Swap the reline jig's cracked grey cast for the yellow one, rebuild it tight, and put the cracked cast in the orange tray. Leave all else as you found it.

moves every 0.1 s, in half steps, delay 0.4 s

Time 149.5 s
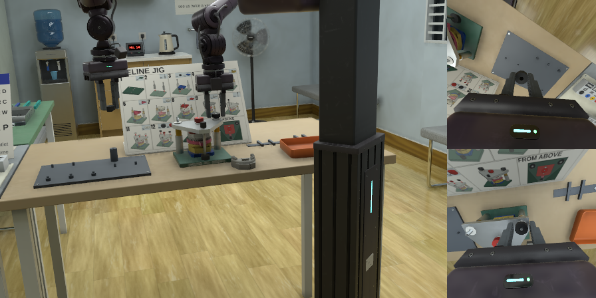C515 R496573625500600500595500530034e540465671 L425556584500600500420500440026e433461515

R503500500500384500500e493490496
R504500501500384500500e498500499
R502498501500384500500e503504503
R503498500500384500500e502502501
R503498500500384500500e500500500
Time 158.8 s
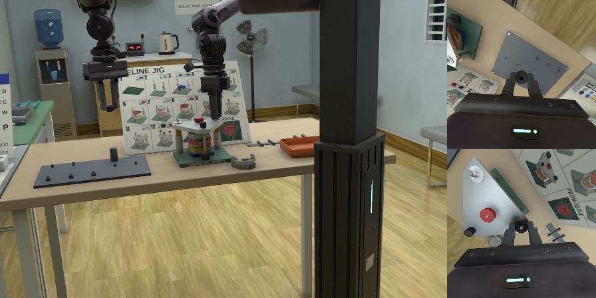C515 R497573624500600500545500589026e546475671 L425556584500600500420500440025e433461515

R502500507503602500500
R502500507500562500500
R502500507501522498500
hold
hold
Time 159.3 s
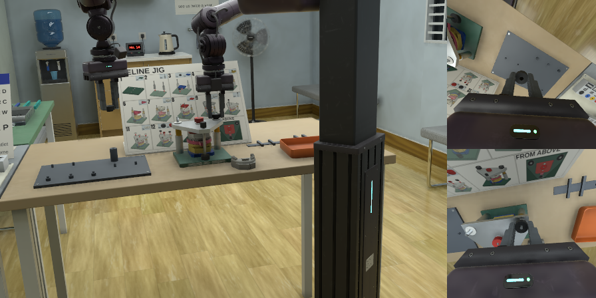C515 R497573624500600499600500506026e548479671 L424556584500600500420500440025e433461515

R502500507502514501500
R502500507503530500500e493490502
R502500507501536498500e486482501
R502500507500536500500
R503500505503536500500
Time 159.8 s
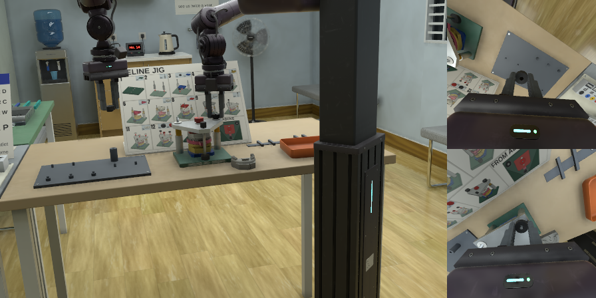C515 R497573624500600499597500477026e549481670 L425556584500600500420500440025e433461515

R503500505501536498500
R503500505500536500500
R503500505500536500500e498500499
R503500505501536498500e490486502
R503500505501538498500
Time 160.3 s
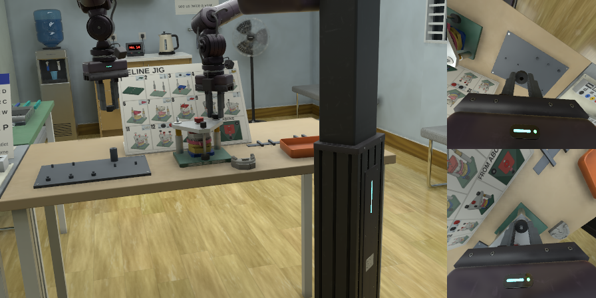C515 R496573624500600500585500447026e548480671 L424556584500600500420500440025e433461515

R503500505500538500500e497496500
R503500505500538500500
R503500505500538500500
R503500505500538500500
R505500504500538500500e493490502
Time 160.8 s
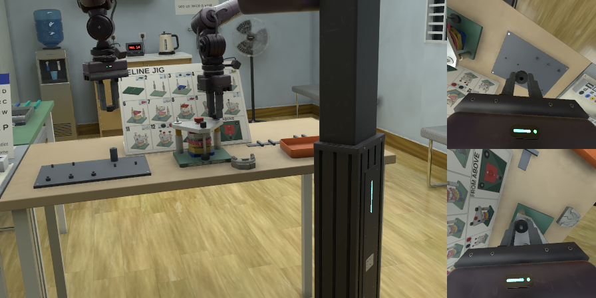C515 R496573624500600500562500422026e548480671 L424556584500600500420500440025e433461515

R505500504500538500500
R505500504501540498500
R505500504501538498500e498502499
R502500504500530500500
R500500503502520501500
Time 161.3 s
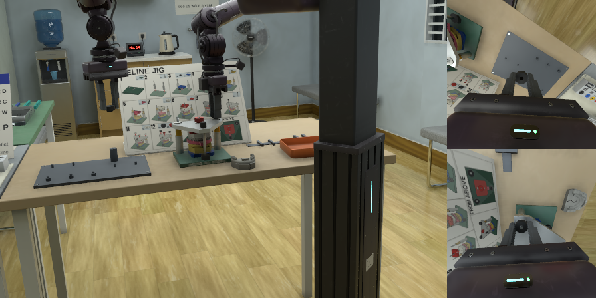C515 R496573624499600500532500405026e548479671 L424556584500600500420500440025e433461515

R500500503502514501500
R502500504500514500500
R502500504500514500500
R502500504502514501500
R502500504502522501500e497496500
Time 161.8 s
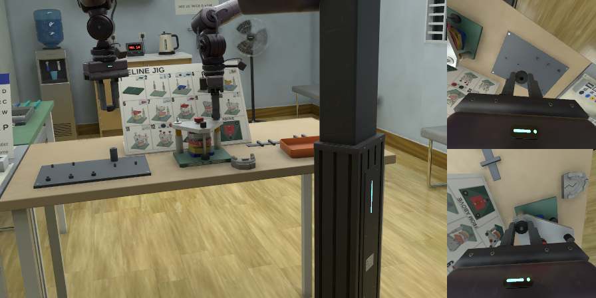C515 R497573624500600500504500400027e548480671 L425556584500600500420500440025e433461515

R502500504500532500500e490484502
R502500504500526500500
R502500504502516501500
R502500504502512501500
R502500504502512501500
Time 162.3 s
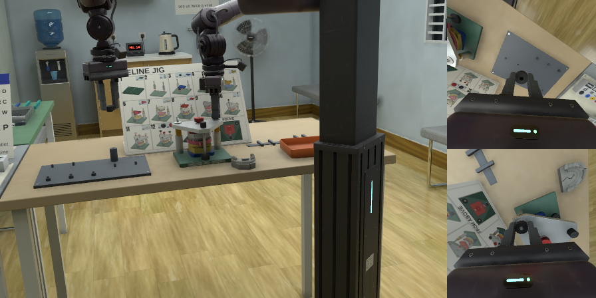C515 R497573624500600500489500401026e549480671 L425556584500600500420500440025e433461515

R502500504500514500500
R502500504500516500500
R502500504500516500500
R502498504502516501500
R502498504502516501500
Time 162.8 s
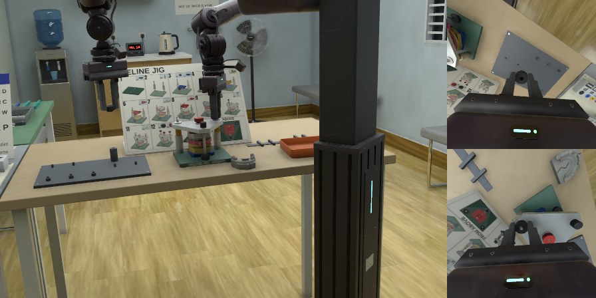C515 R497573624500600500473500404025e548479671 L424556584500600500420500440025e433461515

R502500504500516500500
R503498500500498500500
hold
hold
hold
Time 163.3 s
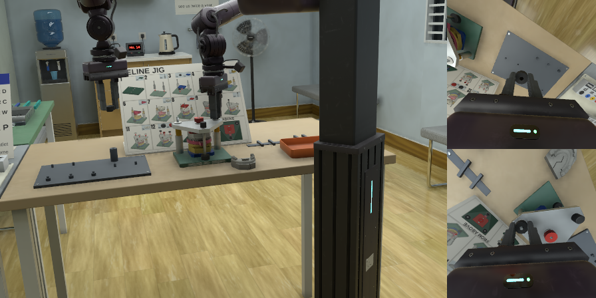C515 R497573624500600500462500408025e549480671 L424556584500600500420500440025e433461515

hold
hold
R504498501500498500519
hold
hold
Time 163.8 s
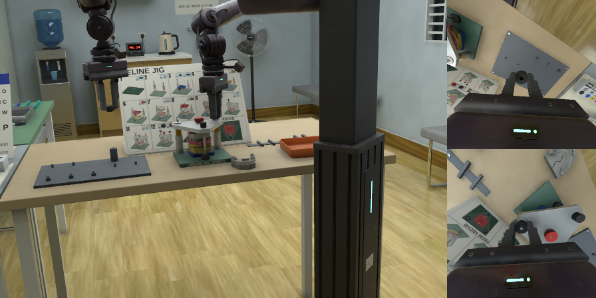C515 R497573624500600500461500408025e549480671 L424556584500600500420500440025e433461515

hold
hold
R501500498
hold
hold
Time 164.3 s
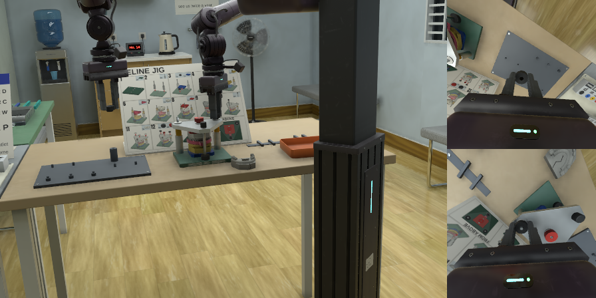C515 R497573624500600500462500408032e549480671 L424556584500600500420500440025e433461515

hold
R503476500
R504454501502498501538e495466512
R512448510502482501500e500450518
R522456521500462500500e514456520 L506498502
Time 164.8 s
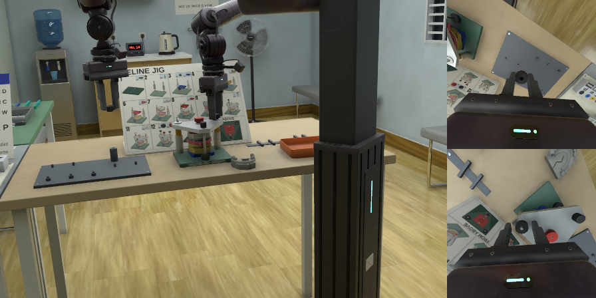C515 R497573624500600500462500407044e549480671 L424556584500600500420500440025e433461515

R534470531500440500500e530460523 L522498514
R543482542500420500500 L542500531
R550488550500408500500 L563500546
R551488554500402500500 L576500556e504510561
R551488554500400500500 L583502560e505492572
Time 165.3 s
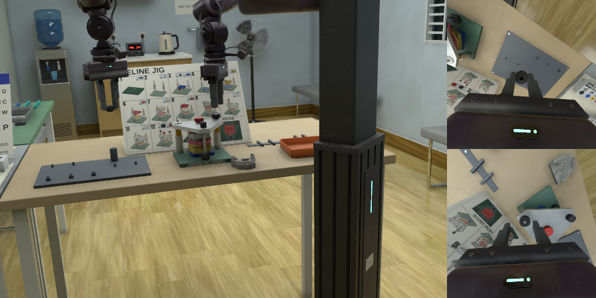C515 R499564626499600500476500403055e550472674 L425556584500600500420500440025e433461515

R553488552501400498500 L583502560e509494579
R553488552501400498500 L580500560e515506575
R550488550500400500500 L582502558
R548488548500400500500 L578502556
R547490547502408501500 L572500551
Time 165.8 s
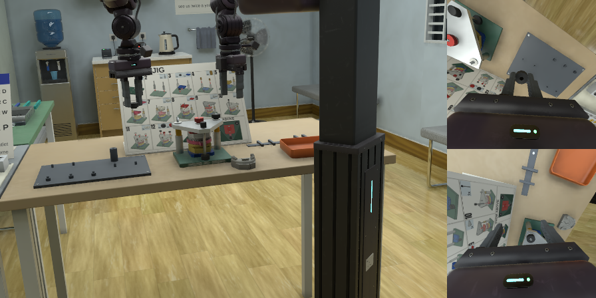C515 R511560640499600500559500419082e566462681 L441557597500600500420500440025e433462528

R537492537502428501500 L557500541
R525494523501450498500e523486498 L538500527
R511496509501472498500 L518500510
hold
hold
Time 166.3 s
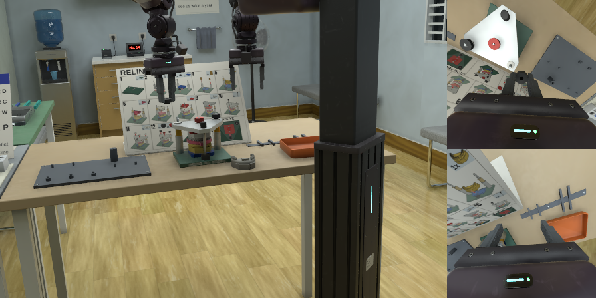C515 R525557655499600500600501500082e587456682 L463557614500600500420500440025e439465548

R501498496
hold
hold
hold
R501498496 L498498496
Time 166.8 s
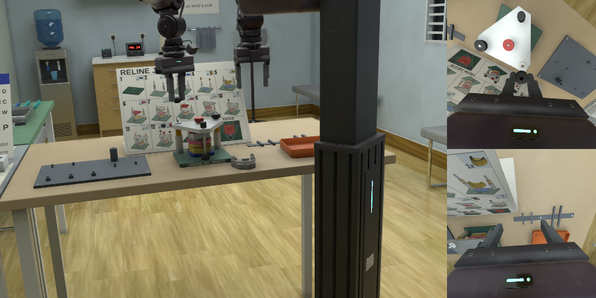C515 R528556658500600500597500524082e590454681 L468558618500600500420500440025e441467553

hold
hold
hold
hold
hold
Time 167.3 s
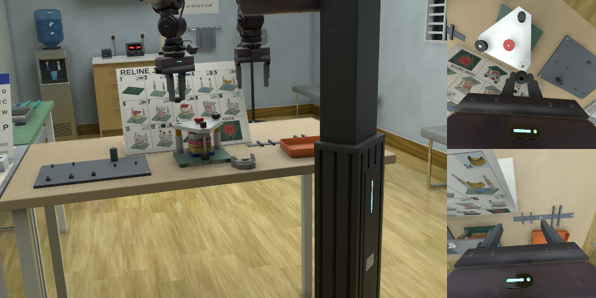C515 R528556658500600500597500524082e591454681 L468558618500600500420500440025e441467553

hold
R500498497
hold
hold
hold
hold
L500500494
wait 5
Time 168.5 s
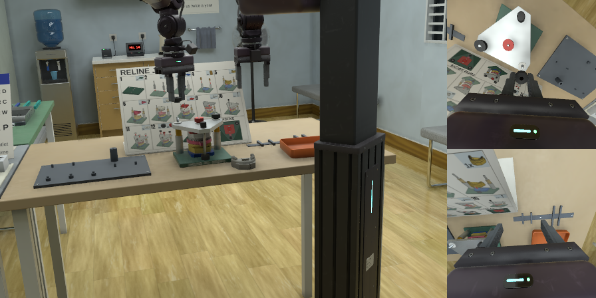C515 R528556658500600500597500524082e591454681 L468558617500600500420500440025e441467553

hold
L500520497
L498540496
L497544497e508516506
L498538499
L500530497
L501522496
L501518496
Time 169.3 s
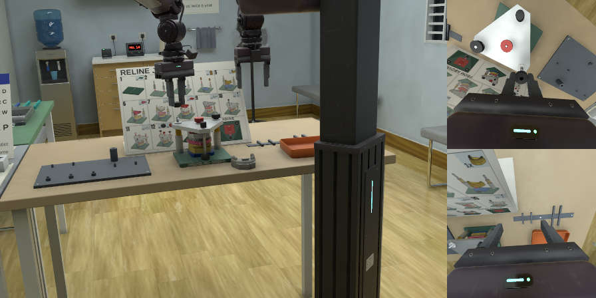C515 R528556658500600500597500524082e591454681 L468562617500600500420500440025e442469553

L500520497
hold
hold
L500502497500550500500
L501502498500600500500e501472517
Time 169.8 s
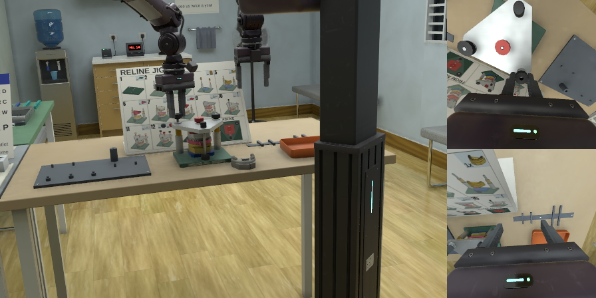C515 R528556658500600500597500524082e591454681 L467571617500600500420500440025e443472554

L501502498500616500500
L500502497500618500500
L500502497500618500500e506466521
L500502497500618500500
L500502497500618500500e511460525
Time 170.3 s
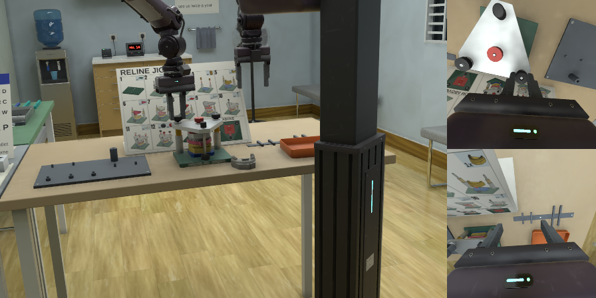C515 R528556658500600500597500524082e590454681 L467572617500600500404500473025e443470555

L500502497500618500500
L501502498500618500500
L501502498500618500500
L500502497501618498500
L500502497501618498500e511482515
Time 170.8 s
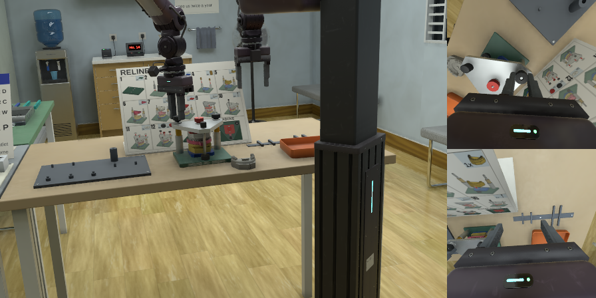C515 R528556658500600500597500524082e590454681 L468572617500600500434500575025e444460560

L500502497502618501500e504494508
Re497502500 L500502497502618501500e503504503
L498502499500618500500e503502505
L498502499500618500500e503502505
L500502497501616498500e503504503
